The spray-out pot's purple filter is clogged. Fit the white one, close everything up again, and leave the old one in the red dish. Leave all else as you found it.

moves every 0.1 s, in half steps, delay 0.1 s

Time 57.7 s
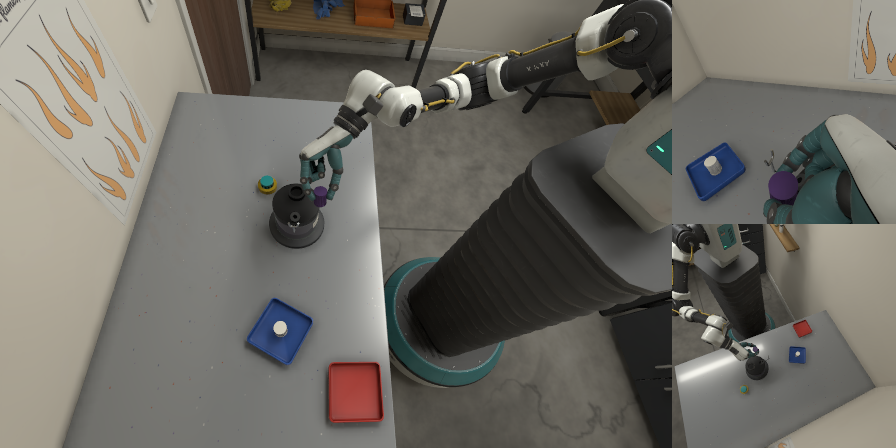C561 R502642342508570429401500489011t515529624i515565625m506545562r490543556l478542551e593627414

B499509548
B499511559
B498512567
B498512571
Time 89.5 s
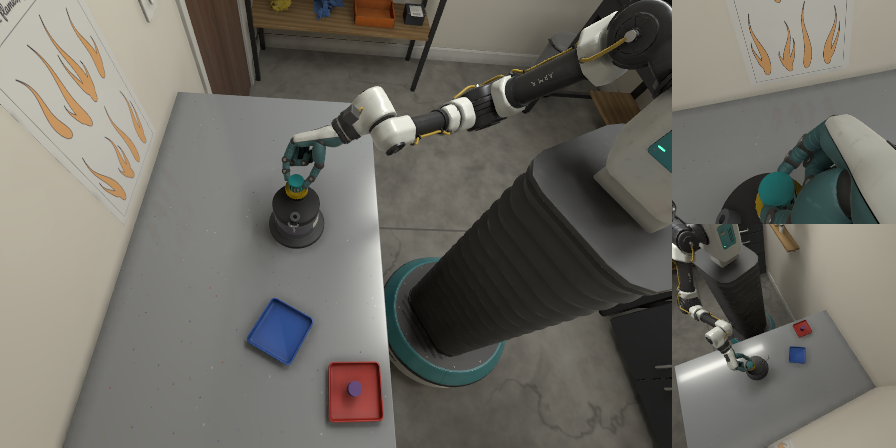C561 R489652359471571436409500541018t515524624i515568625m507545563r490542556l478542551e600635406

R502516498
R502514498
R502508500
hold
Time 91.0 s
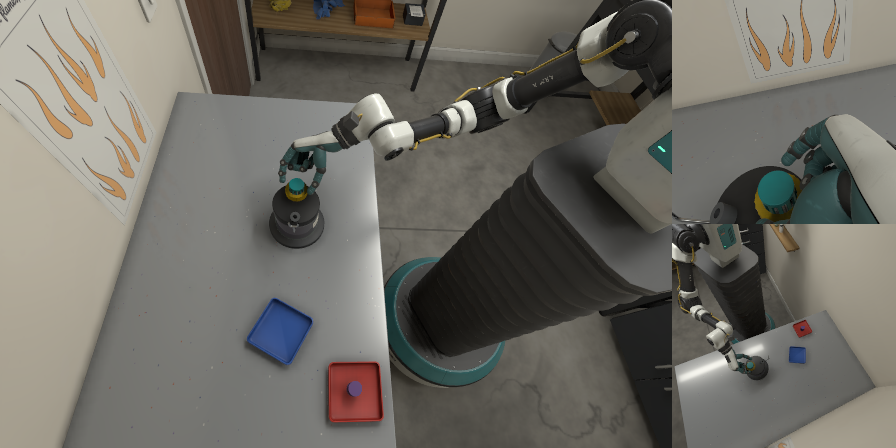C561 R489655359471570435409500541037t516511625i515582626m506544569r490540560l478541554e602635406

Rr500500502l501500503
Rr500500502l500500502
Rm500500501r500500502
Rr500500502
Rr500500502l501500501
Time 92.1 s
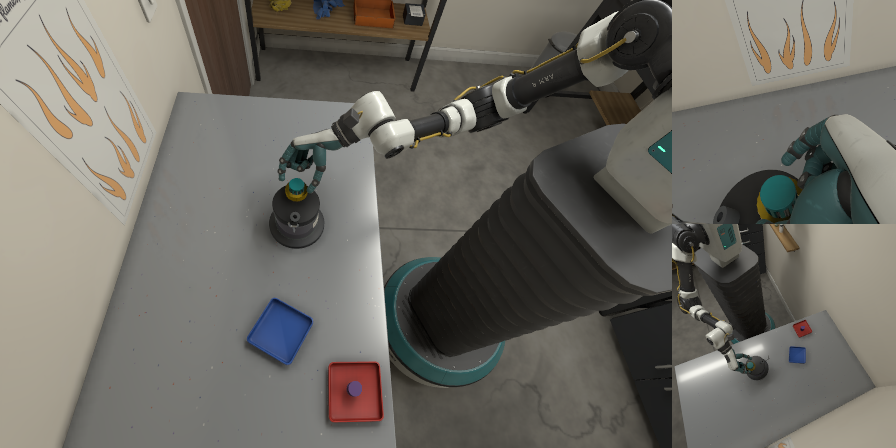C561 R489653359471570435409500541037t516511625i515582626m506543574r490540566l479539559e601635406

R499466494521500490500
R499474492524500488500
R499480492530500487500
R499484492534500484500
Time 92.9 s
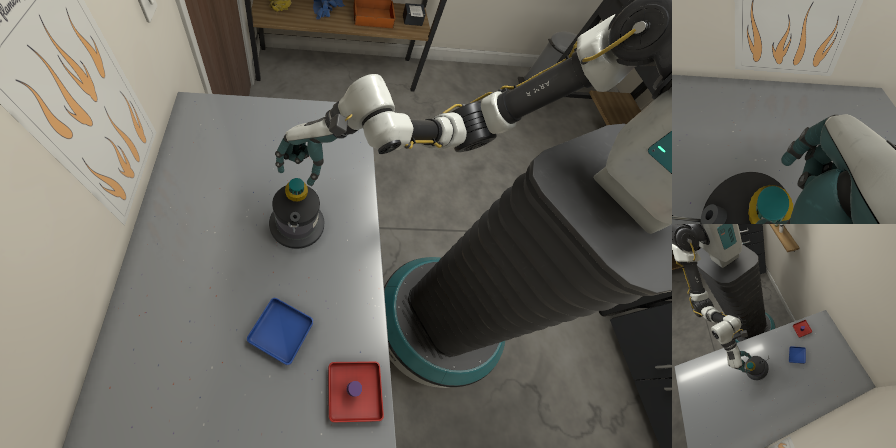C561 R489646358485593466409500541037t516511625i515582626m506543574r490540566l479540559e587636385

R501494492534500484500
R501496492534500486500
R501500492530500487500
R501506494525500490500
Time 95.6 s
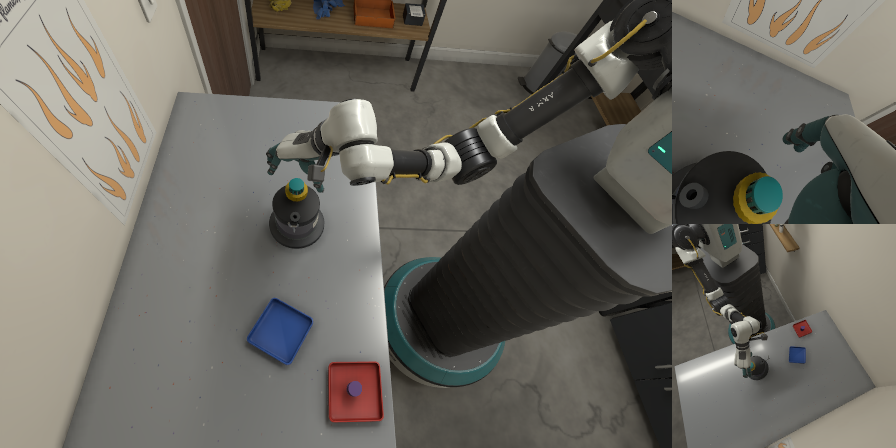C561 R489649358500600500409500541096t515488623i523606624m506607625r490540566l479540559e582634366

R502496500500460502500t500517501i500488501m500487500
R502498500500430500500i500488500
R504496499500404500500t500512500m500488500
R504496499500390500500i501492499m500490500
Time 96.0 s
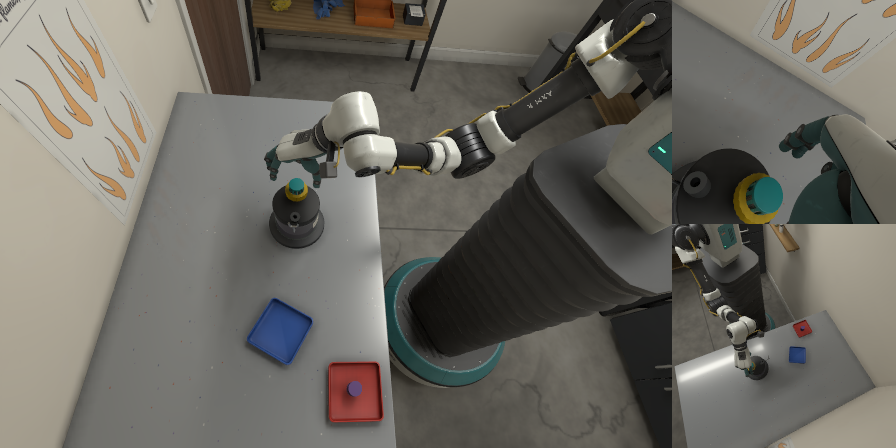C561 R488649357500600500401500517077t515502624i523594626m506596625r490540566l479540559e583634373

R504494499500386500500i501494500m500495500
R502496498500386500500i500499500m500499500
R502494498498384500500i500498500m500498500
R502494498498384498500
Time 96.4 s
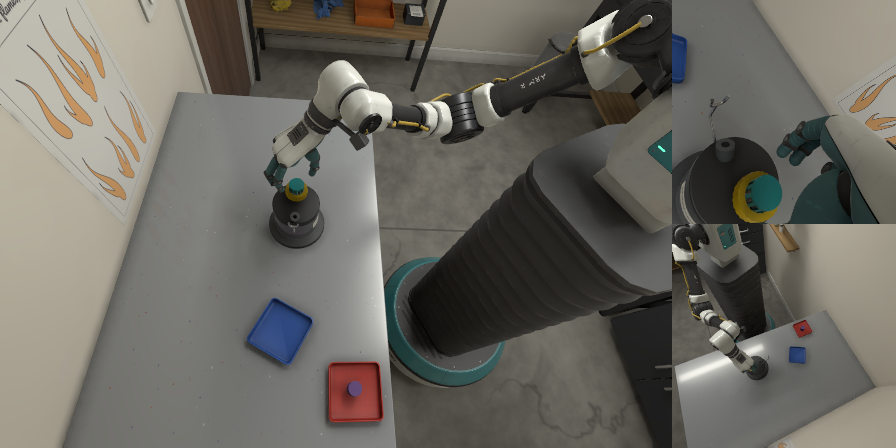C561 R489649358500600502417501444064t515508624i524587625m506588625r490540566l479540559e579629392

R502494498498386498500
R502494498498388500500
R502494498498392500500
R504494497498412500500
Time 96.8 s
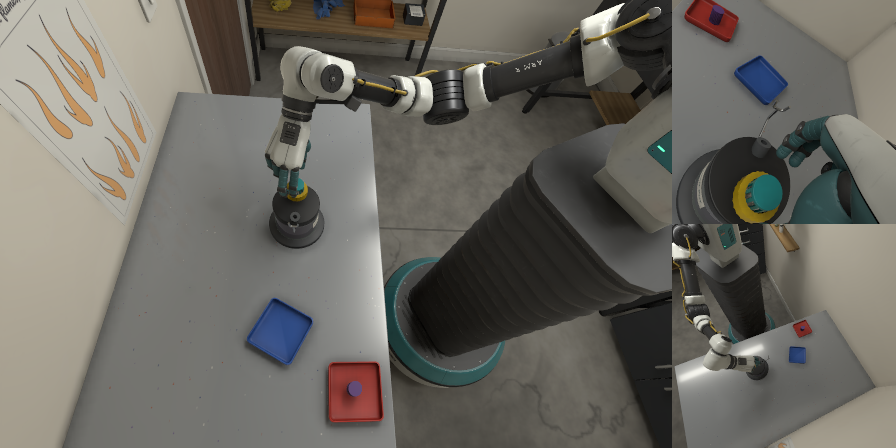C561 R489649358500600501491501400062t515508624i524586625m506586625r490540566l479540559e563615389

R504496497500436500500
R504500499500462500500
R504506501500478500500
R505518503500484500500
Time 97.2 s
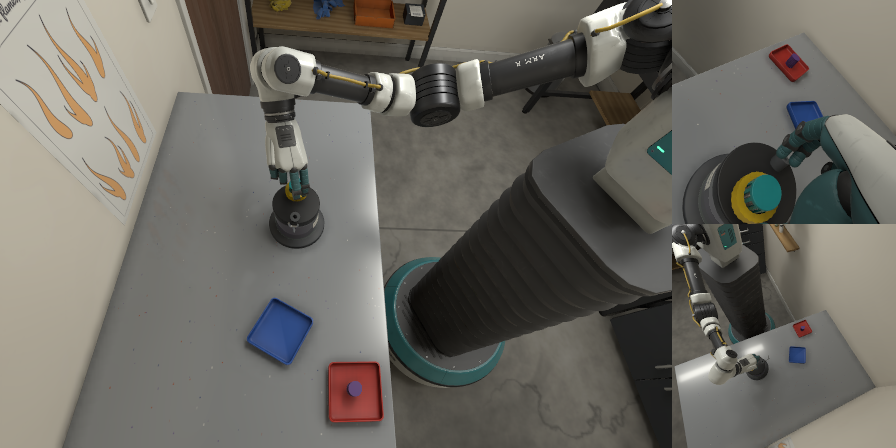C561 R488649357500600500529500404062t515508624i524586625m506586625r490540566l479540559e557608382

R504528501502482500500t500503500i500496500m500496500
R504532499502480500500t500505500i500497500m500498500r500500499
R504530497500480502500t500504500i500496500m500497500r500501500
R504524499500486502500t500505500i500495500m500495500
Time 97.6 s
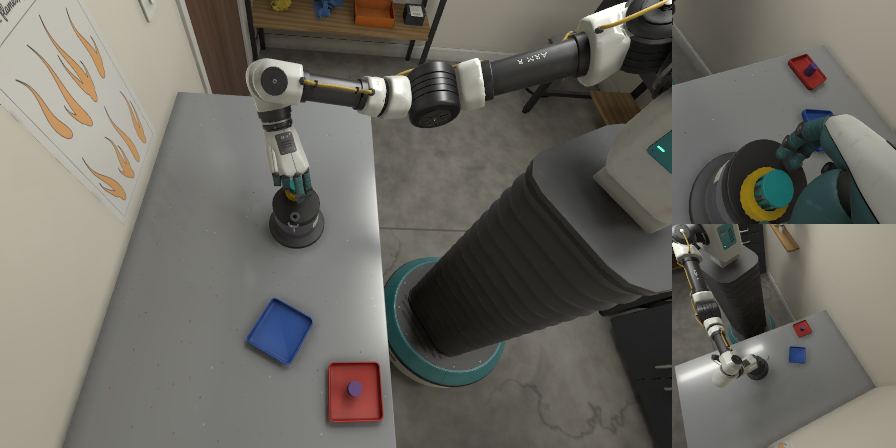C561 R489655358500600500541500409057t515511624i524583625m506583625r490540566l479540559e554605377

R504516499500490502500t500504500i500495500
R504508499t500504500i500495500m500495500
R506500499500498500500t500504500i500495500m500495500
Rt500499500i499500500m500495500
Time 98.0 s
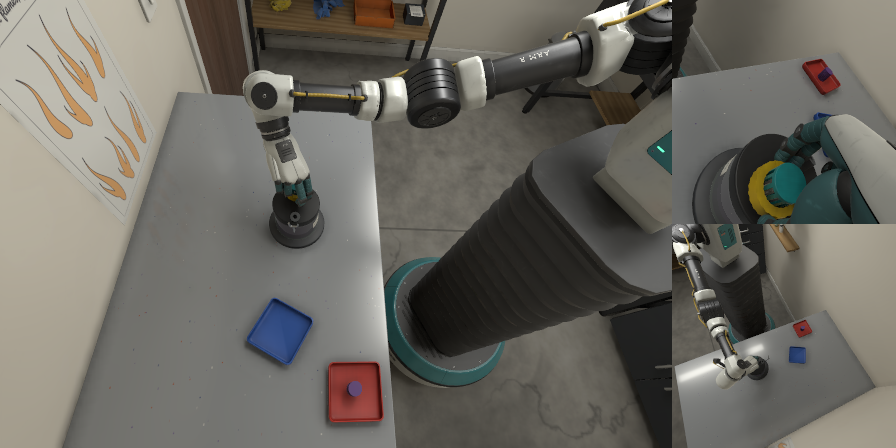C561 R488659358500600500548500412048t515515624i524578625m506578625r490541566l479540559e552601374

Rt500502500i500499500m500499500
Rt501511499i499496500m500497499r500500498l500500498
R504498501t502519497i499491499m500493498r500500497
R504502499t502521496i499490498m500491497l500500497
R504504499500508500500t502521496i499489498m500489497r500500497
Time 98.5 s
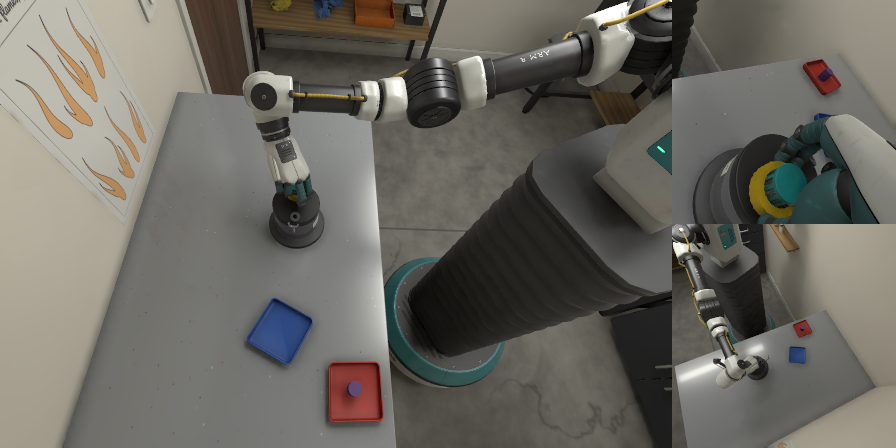C561 R489660358500600500548500412045t515517624i523577625m506577625r490541564l479540558e551600373

R504502499500524500500r500500497l501501498
R504502499500546502500l501501498
R504502501500564502500t501520496m500490498r500500497l501501498
R504502501500574500500
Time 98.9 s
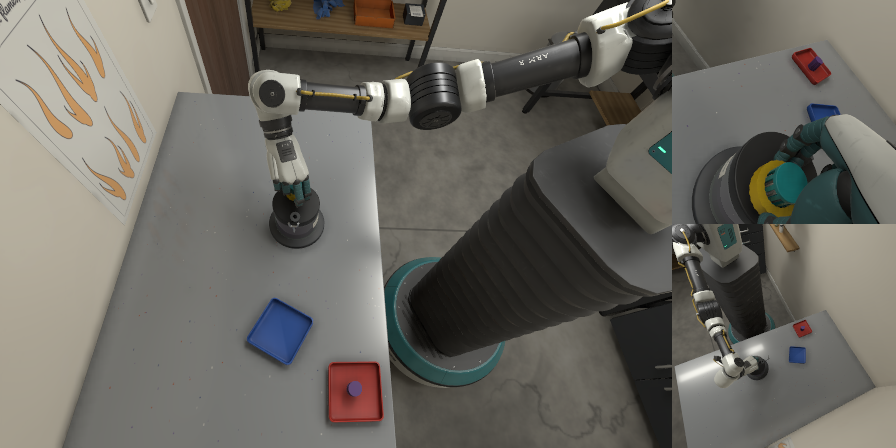C561 R489660358499600501529501404044t515517624i524576625m506576625r490541561l479540555e559611382

R504502499500584500500r500500497l500500498
R504502499500596500500
R504502499500604500500r500501497l500500498
R504502499498608500500
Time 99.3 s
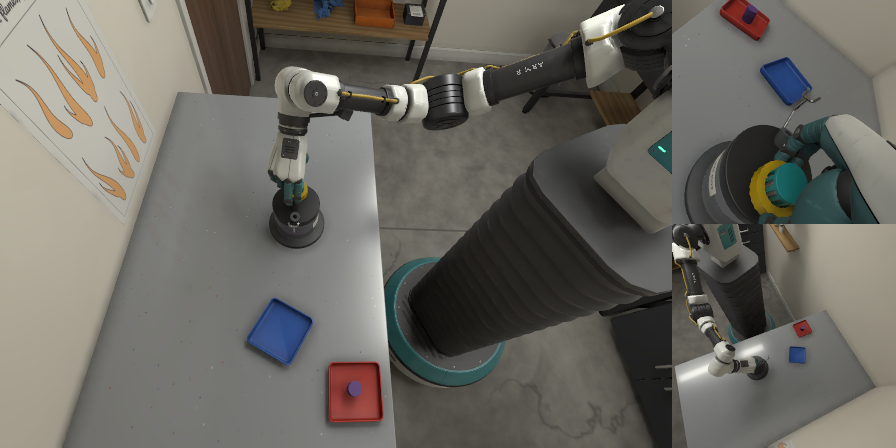C561 R489660358500600501480501402044t515517624i524576625m506577625r490540558l479541553e569621391

R504502497498608500500
R502502498500612500500r499501499l500501499
R502502498500616500500
R502502498502620502500
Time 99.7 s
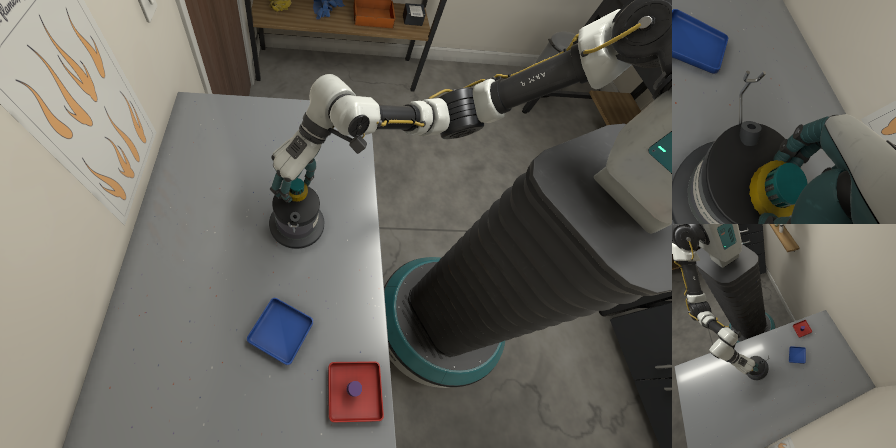C561 R489660358500600500419500441044t515517624i524576625m506577625r490541557l479541552e582631392

R502502500502620502500
R502502500502620500500
R502502500500618500500
R502502500502618500500
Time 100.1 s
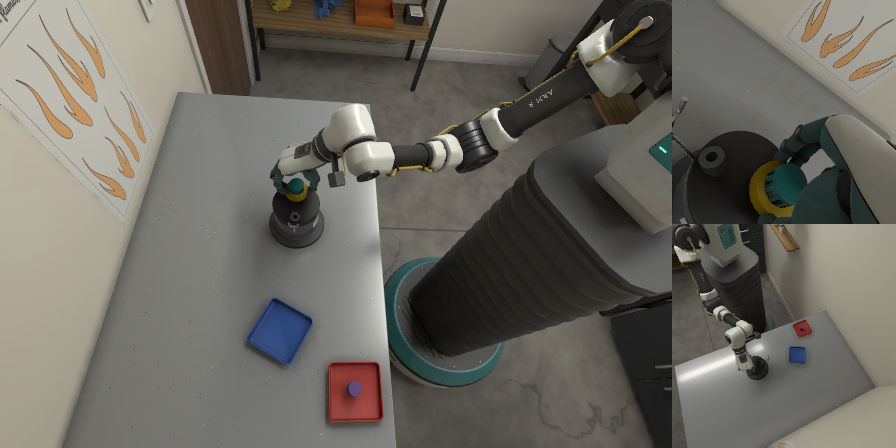C561 R489660358500600500404500528044t515517624i524576625m506576625r490542556l478542551e586636368

R502502500502618500500
R502502500502620500500
R502500500502616500500
R504500499502592500500
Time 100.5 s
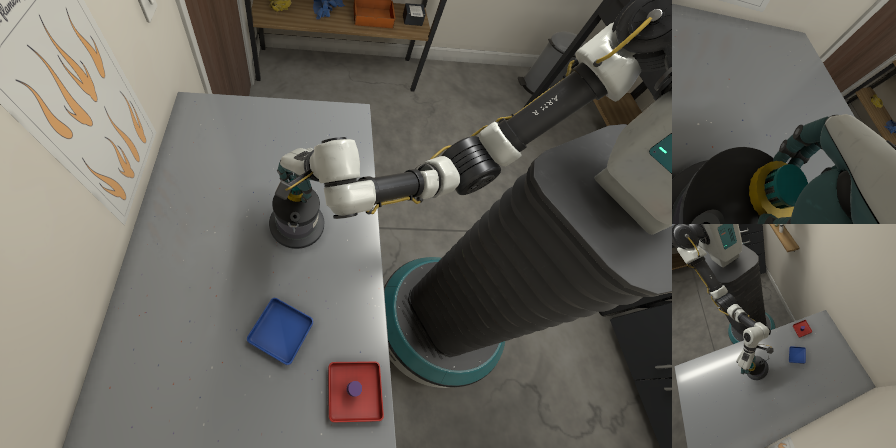C561 R489660358500600500454500589044t514517624i524576625m506576625r490542556l478542551e575627354

R504500499502564500500t502516497i499493499m500493498r500501500
R504500499500534500500t501505500i500498500m500497500
Rt501499500i500501500m500501500r500499500
Rt501497500i500503500m500503500r500499500
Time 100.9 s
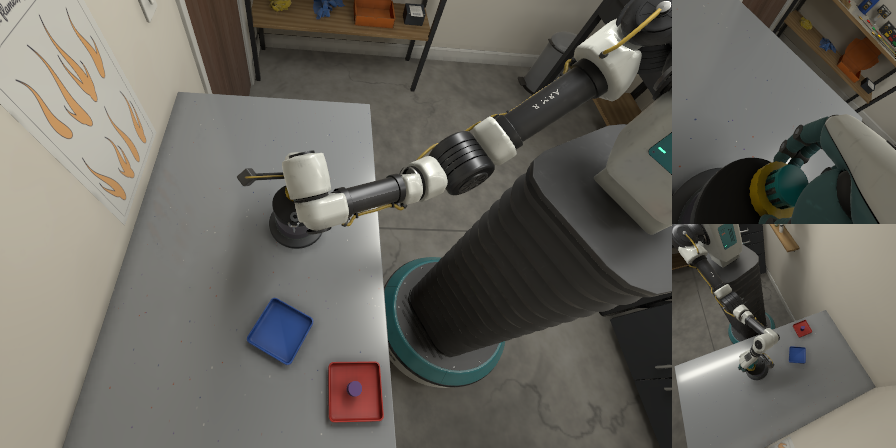C561 R489660358500600500491500600046t514515624i524576625m506576625r490542556l478542551e569620350

Rt501496500i500505500m500505500
hold
hold
R504496499r500499504l500500503
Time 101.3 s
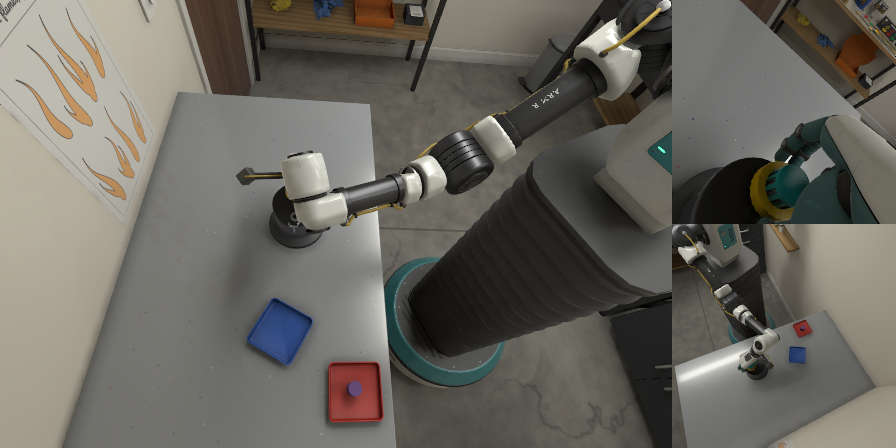C561 R489661358500600500491500600054t514512624i524581625m506581625r490541556l478542551e569620350

R504496499500498500500i500501500r500499503l500499504
R504496499500482500500r500499507l501497504
R502496500500462502500t501501500l501498504
R502498500500428500500r500500504l500500503
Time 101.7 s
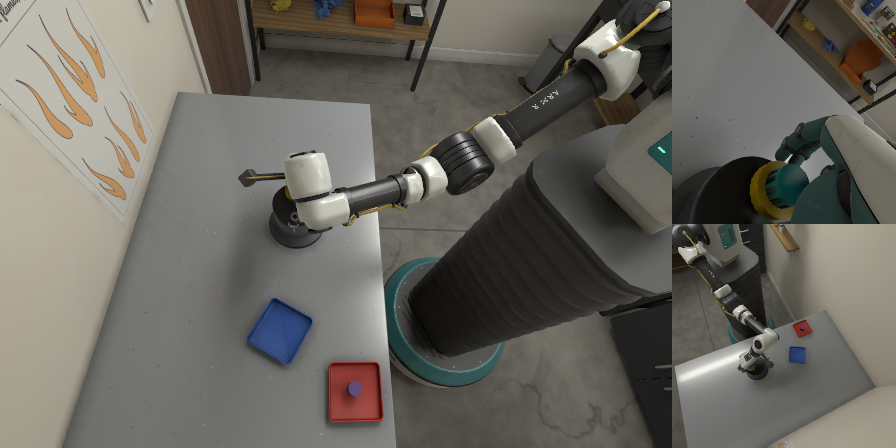C561 R489660358500600500484500599055t514511624i524581625m506581625r490540562l479540555e570621351

R502498500500402500500r500500502l500500503
R504496499500386500500r500500502
R504496499500382502500r500500502
R502496500500382502500l500500501
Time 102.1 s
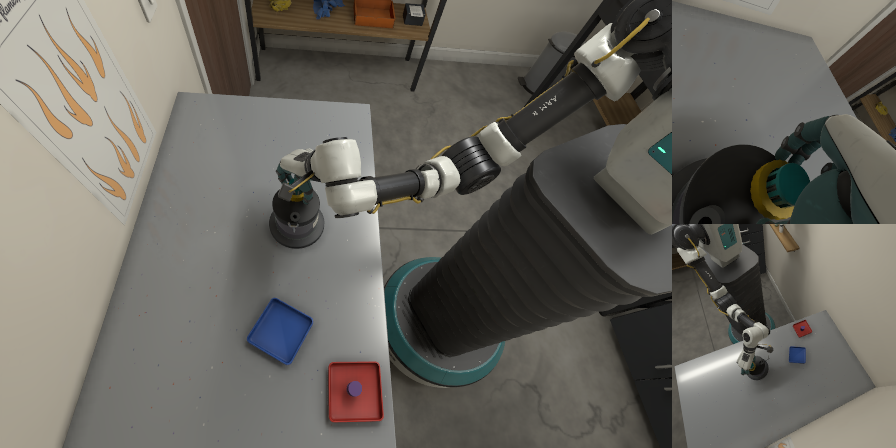C561 R489661358501600500426500567054t515512624i524582625m506581625r490540565l478539559e581632359

R502496500500382500500
R502496500500382500500
R502496498500382500500
R502496498498382500500
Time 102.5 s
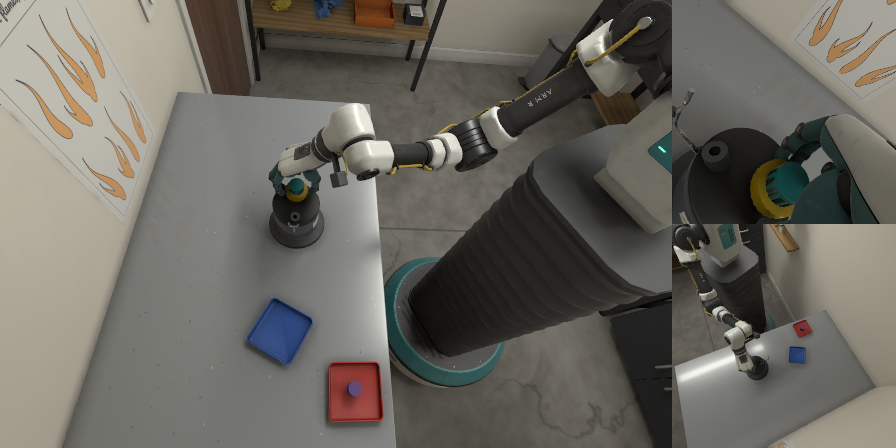C561 R489661358500600501402500482054t515512624i524582625m506581625r490540566l478539559e586636382

R502496498498384498500
R502496500498388498500
R500494500498390498500
R500494500498394498500
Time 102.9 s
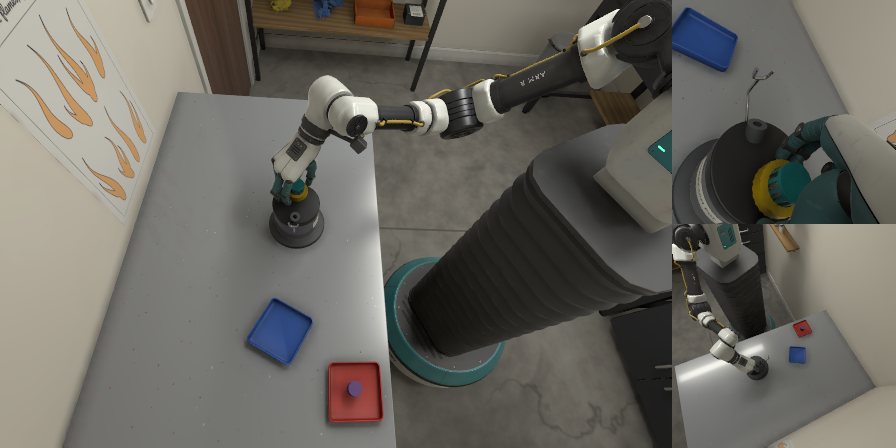C561 R489661358500600501435501424054t515512624i524582625m506581625r490540566l478539559e580629393

R500494500498394498500
R502496500498400500500
R502494498500410500500
R504494497500418500500t500501500i500499500m500499500
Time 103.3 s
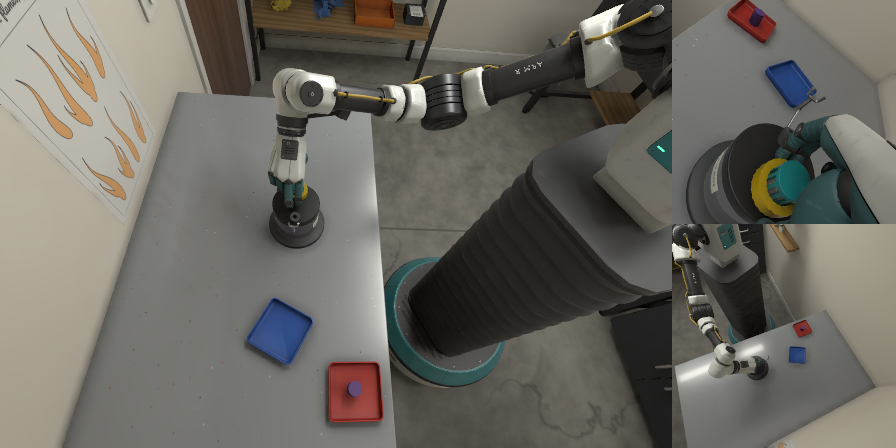C561 R489661358500600500500500400054t515512624i524582625m506581625r490540566l478539559e566619389

R504494497500428500500t500505500i500495500m500495500
R504496499500442500500
R506494499500462500500t500505500i500495500m500495500
R506494501502482500500t500504500i499500500m500501500
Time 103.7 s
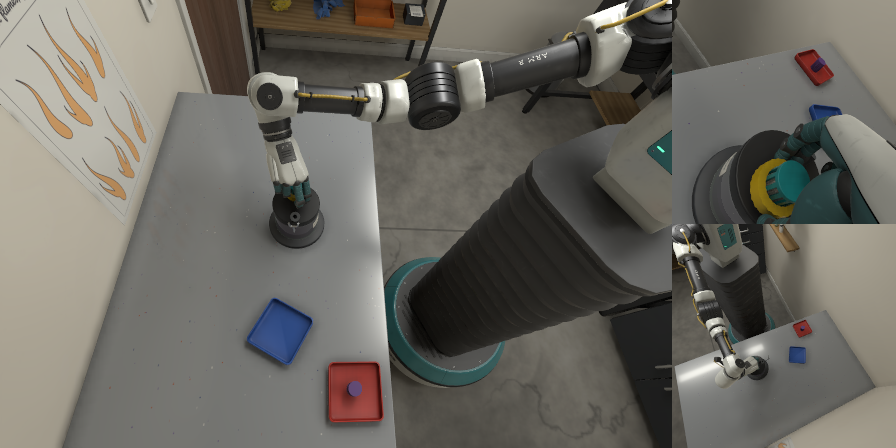C561 R488661358500600500544500410048t515515624i524579625m506578625r490540566l478539559e554604376

R507496503502506500500i500498500m500499500
R504496501500528500500t501512499i499494500m500495499r500500498l501500498
R506498501500550502500t501519497i499490499m500490498r500500497
R506496501500566502500t502519496i499490498m500490497l501500497
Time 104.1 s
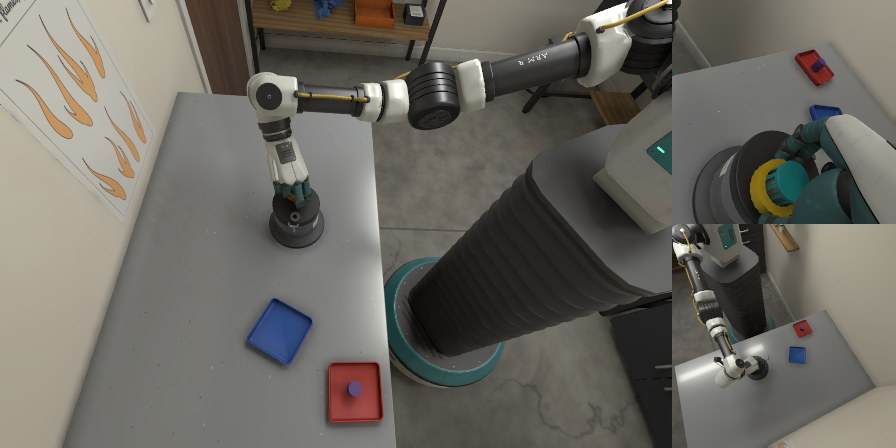C561 R488661358500600500532500405045t514518624i524578626m506577625r490540564l479539558e556608379

R506496499500576500500t503520496i499487498m500488497r500500497
R504496499500586500500i499488498r500500497l501500498
R504496499500596500500l501500498
R506496499498604500500r500500497l500500498
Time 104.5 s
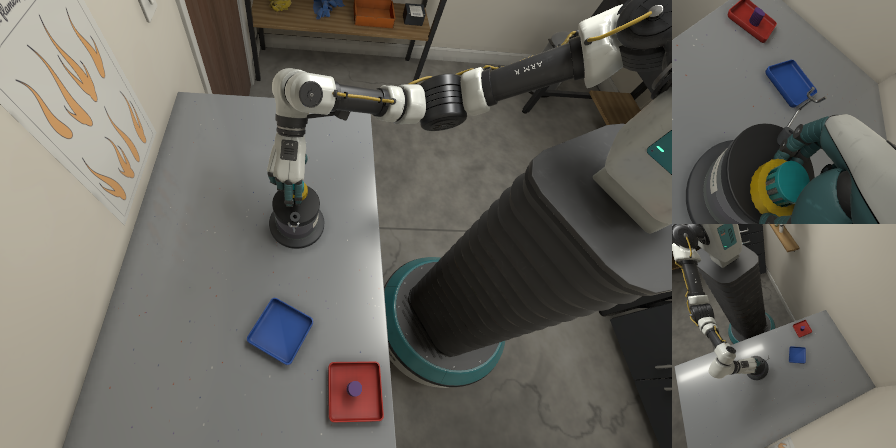C561 R489661358500600501484501401044t514518624i524577625m506576625r490540562l479539556e566618389

R504496497498608502500
R504496497500608502500t504520496r500501497l500500498
R504496497500612502500
R504496497500618502500
